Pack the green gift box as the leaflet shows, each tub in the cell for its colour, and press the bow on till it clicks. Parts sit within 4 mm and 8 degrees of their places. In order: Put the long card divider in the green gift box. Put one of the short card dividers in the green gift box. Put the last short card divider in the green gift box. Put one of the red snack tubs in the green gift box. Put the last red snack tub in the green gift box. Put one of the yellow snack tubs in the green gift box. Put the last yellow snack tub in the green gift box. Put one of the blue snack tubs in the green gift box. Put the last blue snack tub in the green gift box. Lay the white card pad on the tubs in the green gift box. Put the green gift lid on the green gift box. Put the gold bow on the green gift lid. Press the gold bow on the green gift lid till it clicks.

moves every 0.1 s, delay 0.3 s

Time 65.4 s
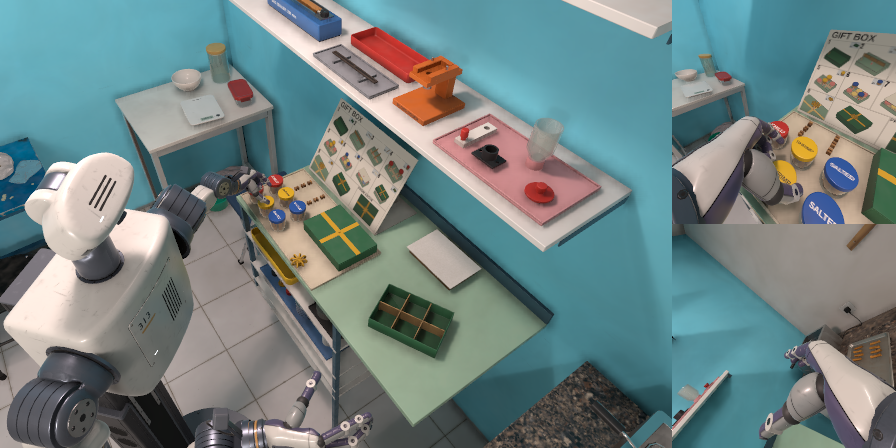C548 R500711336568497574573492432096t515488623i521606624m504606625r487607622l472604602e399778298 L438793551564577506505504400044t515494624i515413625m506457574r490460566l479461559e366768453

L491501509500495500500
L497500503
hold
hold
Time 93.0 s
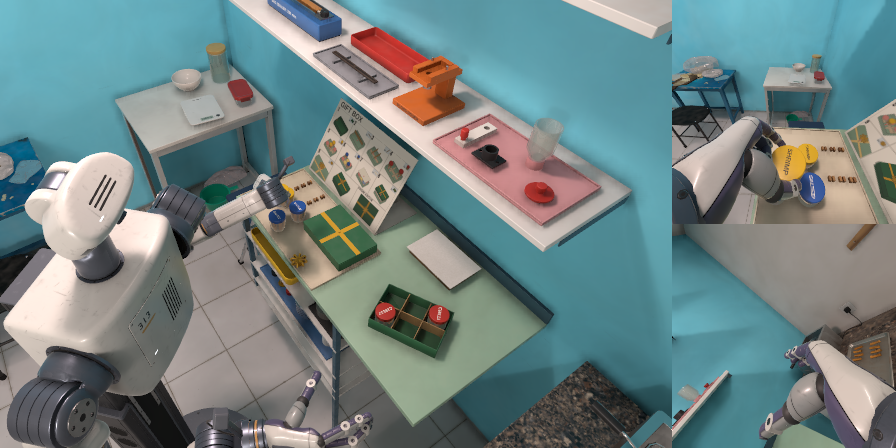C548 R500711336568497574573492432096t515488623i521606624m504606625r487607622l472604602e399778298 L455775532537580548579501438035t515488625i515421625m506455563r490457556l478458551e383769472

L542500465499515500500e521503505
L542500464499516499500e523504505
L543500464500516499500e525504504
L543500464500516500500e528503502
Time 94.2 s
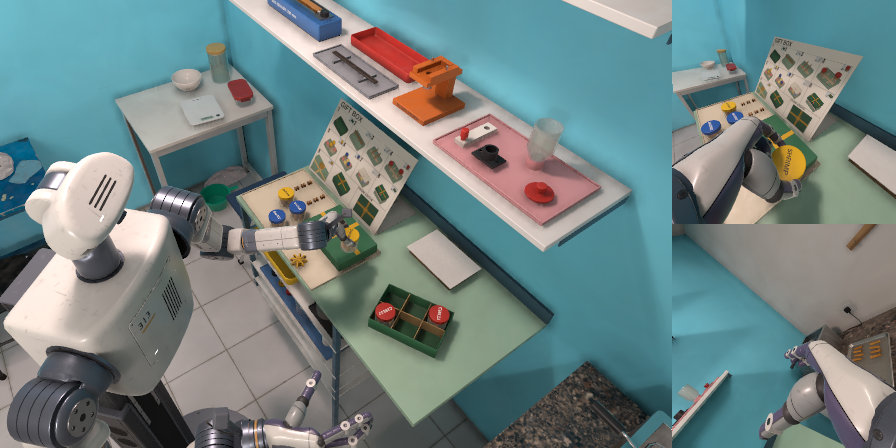C548 R500711336568497574573492432096t515488623i521606624m504606625r487607622l472604602e399778299 L510775485558580514522500402035t515488625i515421625m506455563r490457556l478458551e416773475

L543500465499516500500e530497491
L543501465500516500500e530497490
L543502464500516499500e530496488
L543505465499515499500e527496487
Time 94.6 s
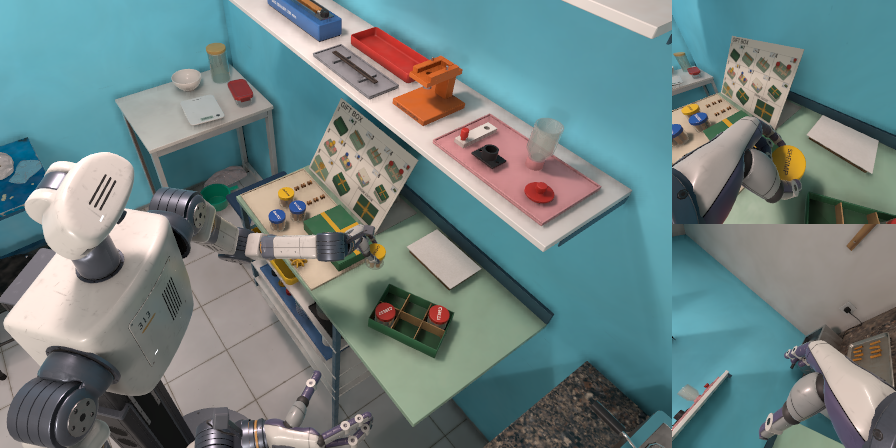C548 R500711336568497574573492432096t515488623i521606624m504606625r487607622l472604602e399778299 L529775469560580500500501400035t515488625i515421625m506455563r490457556l478458551e430772472

L539513468499514500500e522496487
L533520474500512500500e516497488
L520524483500508499500e506501492
L509522492e499503496
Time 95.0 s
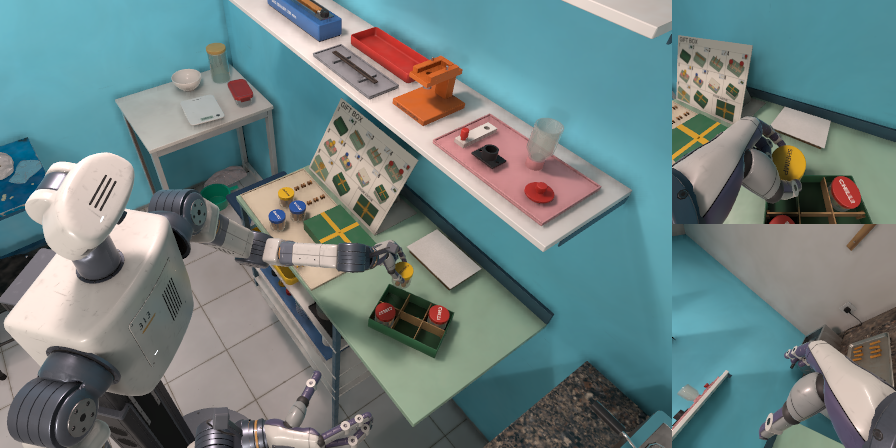C548 R500711336568497574573492432096t515488623i521606624m504606625r487607622l472604602e399778299 L547776453559580487477501403035t515488625i515421625m506455563r490457556l478458551e443770467

L502514498499501500500
L500505500
hold
hold
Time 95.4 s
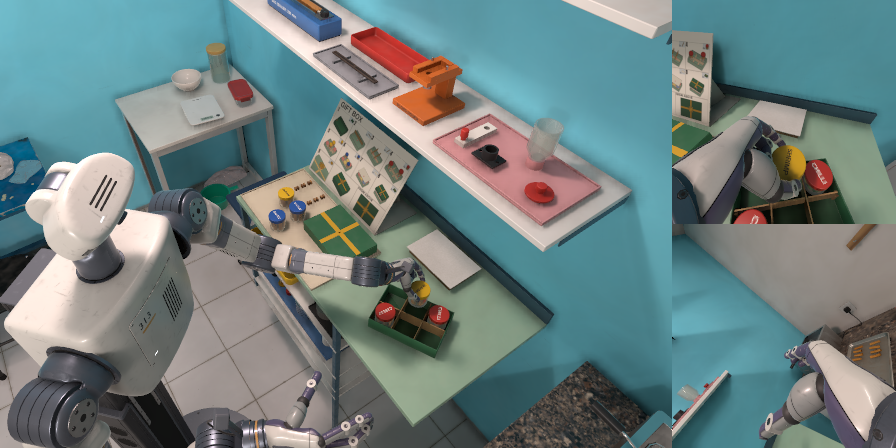C548 R500711336568497574573492432096t515488623i521606624m504606625r487607622l472604602e399778298 L557785445557580480465501406035t515488625i515421625m506455563r490457556l478458551e447770463

L500509501499500500500
L500519502498500500500
L500526501
L500526501
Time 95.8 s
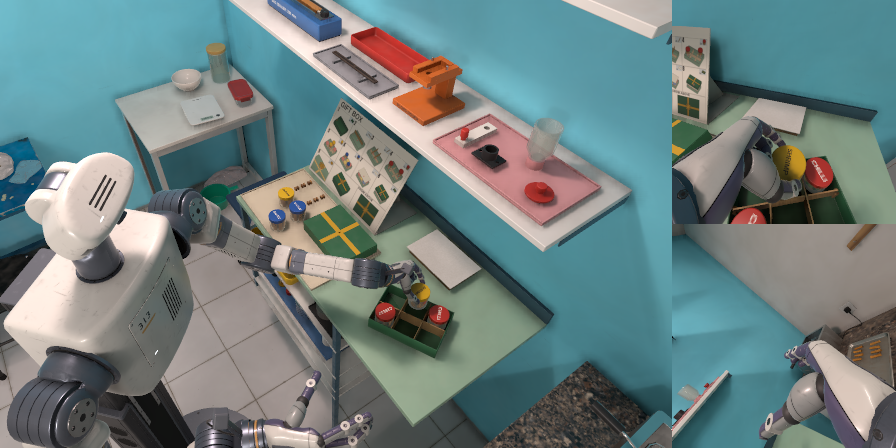C548 R500711336568497574573492432096t515488623i521606624m504606625r487607622l472604602e399778298 L557786445556580479465500406035t515488625i515421625m506455563r490457556l478458551e446770463

L500523500
L500518500
L499513500
L499511500t501489499i501510499
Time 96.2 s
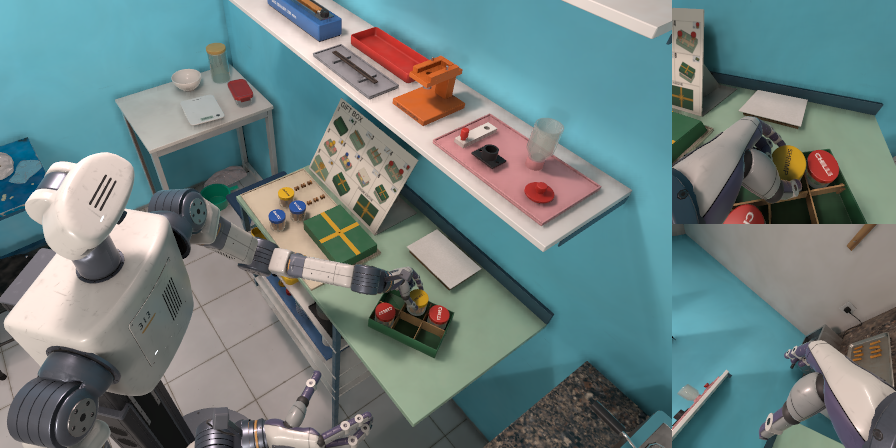C548 R500711336568497574573492432096t515488623i521606624m504606625r487607622l472604602e399778298 L557796445556580478465498406035t515488625i515421625m506455563r490457556l478458551e444772462

Lt500496500i500503500
L500502500t500501500i500499500
Lt500503500i500497500
Lt500505500i500495500
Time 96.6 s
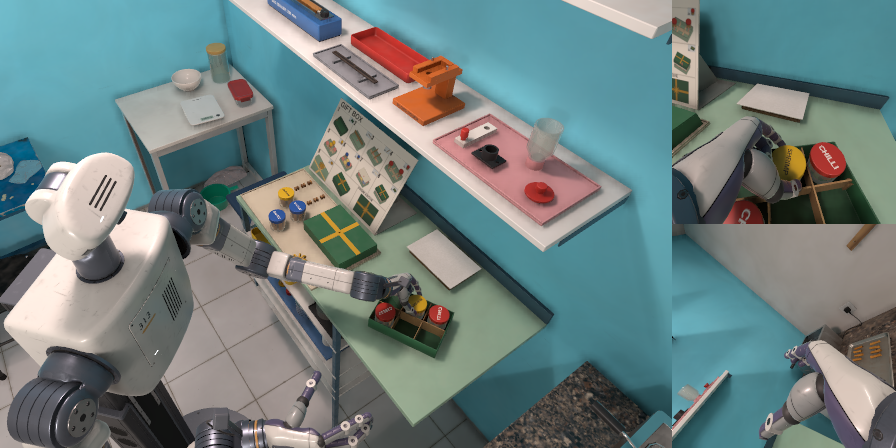C548 R500711336568497574573492432096t515488623i521606624m504606625r487607622l472604602e399778298 L557802445556580478465499406036t515488625i515421625m506455563r490457556l478458551e442773461

Lt500505500i500493500m500501505r500502503l500501501
Lt500502500i500496500m500502507r500501503l501502505
Lt500499500m500502508r500502506l500501504
Lm500500506r500501503l500501503
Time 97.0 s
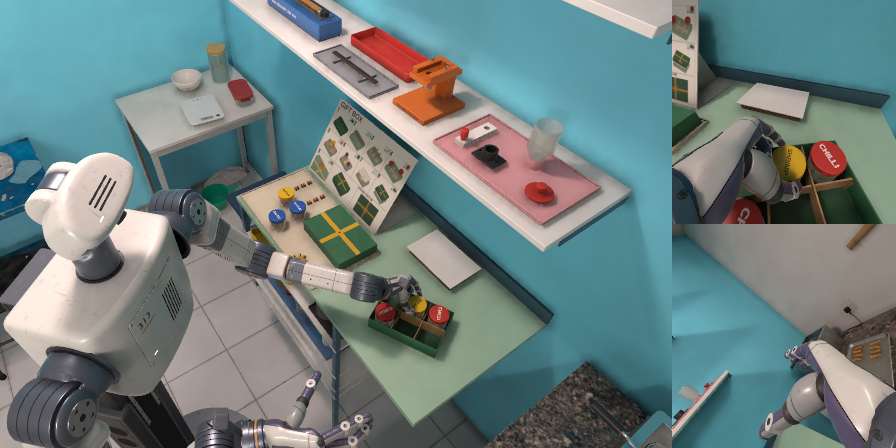C548 R500711336568497574573492432096t515488623i521606624m504606625r487607622l472604602e399778298 L557803445556579478465499406041t515492625i514418626m506455563r490457556l478458551e442773460

Li501500500r500500502l500500502
Lm500500502r500500502
Ll501500502
Lm500500501r500500502
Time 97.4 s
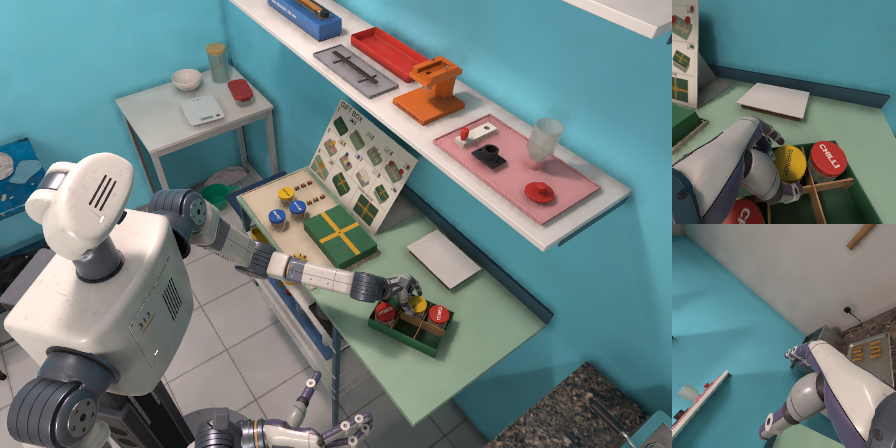C548 R500711336568497574573492432096t515488623i521606624m504606625r487607622l472604602e399778298 L557803446556580478465499406043t515493625i514414626m506457572r490459562l478460556e442773460

L500498500t500501500i500499500r500500502l500500502
L498487502500499500500e501497506
L494476507500497500500l500500501
L482476518500494500500r500501501
L471483530500490501500
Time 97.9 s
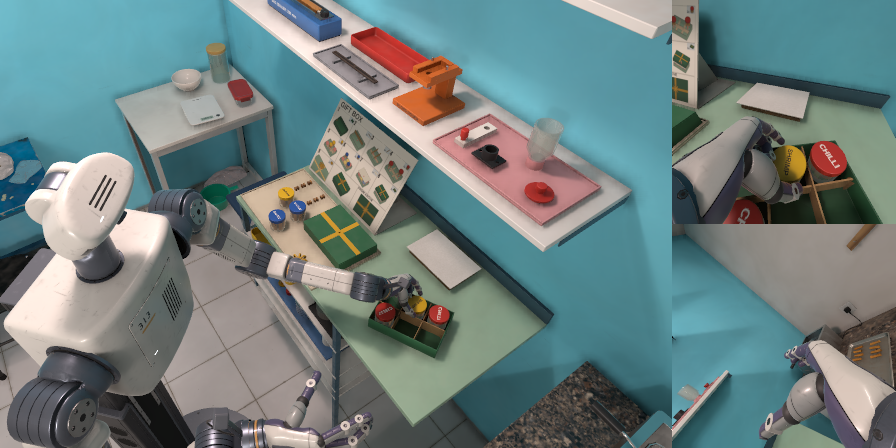C548 R500711336568497574573492432096t515488623i521606624m504606625r487607622l472604602e399778298 L557803445556580478465499406043t515493625i515413626m506457574r490459565l479460558e442773461

L465490537500488501500e475501518
L464496538500488501500e473500518
L464500539500487501500e471501516
L464502538500487501500e471501513
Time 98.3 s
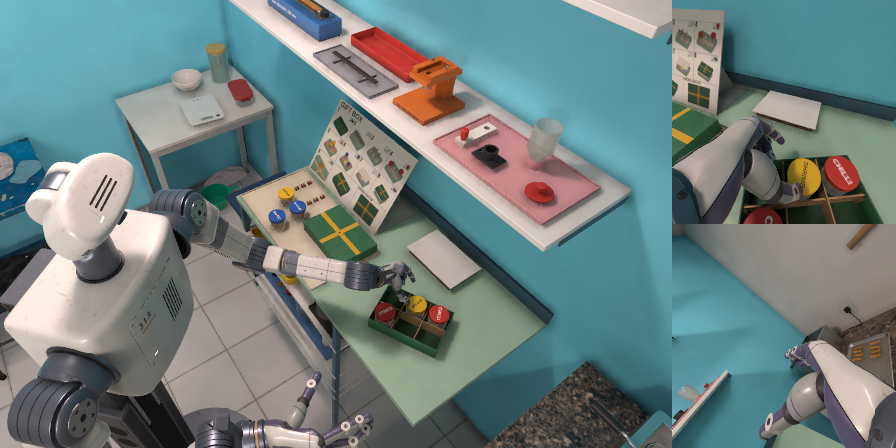C548 R500711336568497574573492432096t515488623i521606624m504606625r487607622l472604602e399778298 L550794453558580483474499404044t515493625i515413626m506456574r490460566l478461559e438773465

L464502538500487501500e471499512
L464501538500487501500
L464501538500487501500
L464502538500487501500
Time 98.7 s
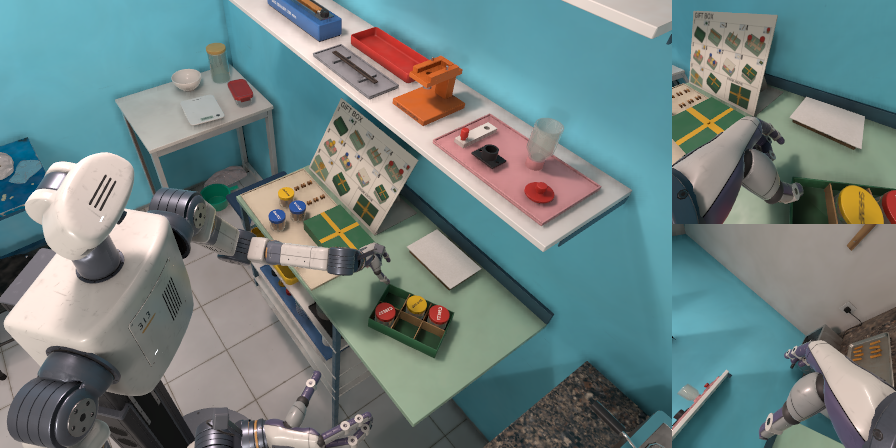C548 R500711336568497574573492432096t515488623i521606624m504606625r487607622l472604602e399778298 L534793470559580493492498400044t515493625i515413626m506456574r490460566l478461559e426773472

L465502538500488501500e473496509
L464502538500487501500e474494509
L464501539500487501500e475495506
L465501538500487501500e476496504
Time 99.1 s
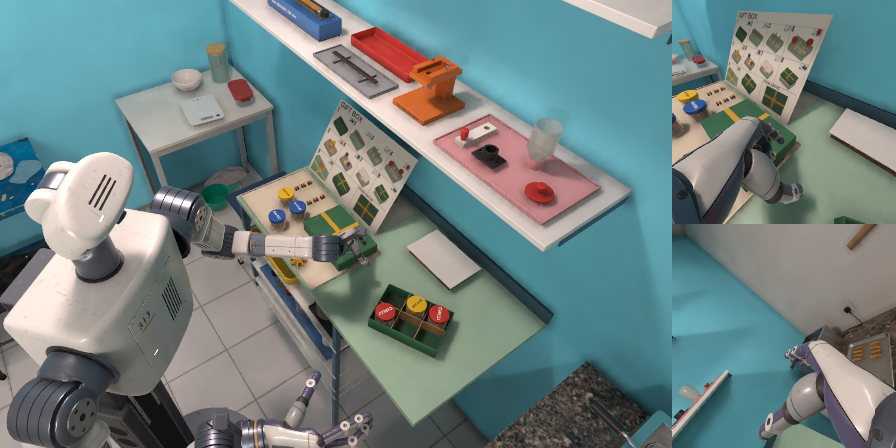C548 R500711336568497574573492432096t515488623i521606624m504606625r487607622l472604602e399778298 L519793487558581504510498401044t515493625i515413626m506456574r490460566l478461559e414772476

L465501537501487501500e478495503
L464501538501487501500e478495502
L464502538500487502500e480495501
L465502538500487501500e482495501
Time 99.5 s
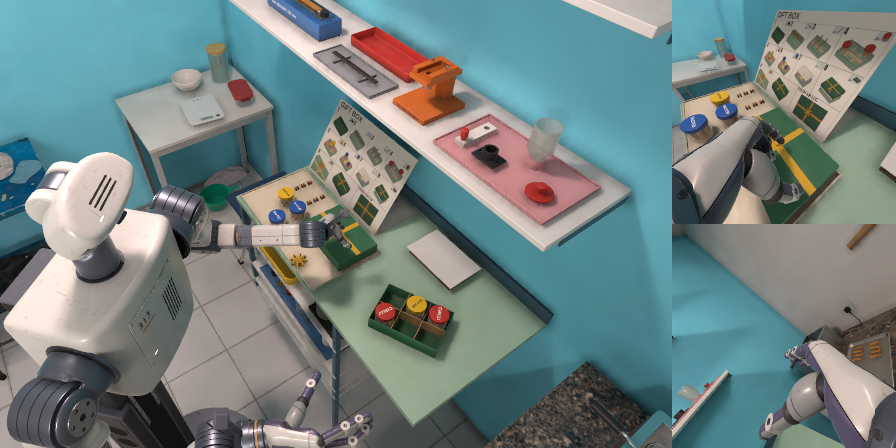C548 R500711336568497574573492432096t515488623i521606624m504606625r487607622l472604602e399778298 L504794504556582515529497404044t515493625i515413626m506456574r490460566l478461559e403770479

L465501538500487501500e483495501
L465501538500488501500e485496500
L465501538500488501500e487496501
L465501538501487501500e489495501
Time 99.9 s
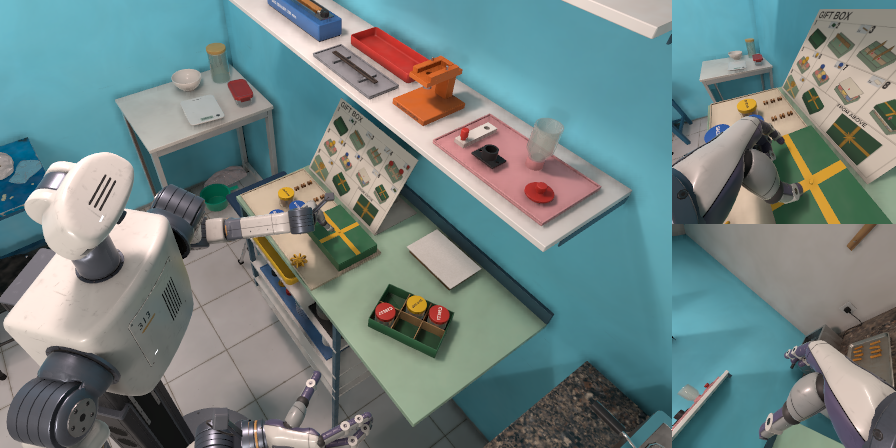C548 R500711336568497574573492432096t515488623i521606624m504606625r487607622l472604602e399778298 L488795521551582525547498411044t515493625i515413626m506456574r490460566l478461559e394767480

L465501538501487501500e491495502
L465501537500487501500e493495503
L466501536500488501500e495496503
R500500500 L470501533500489501500e497496504
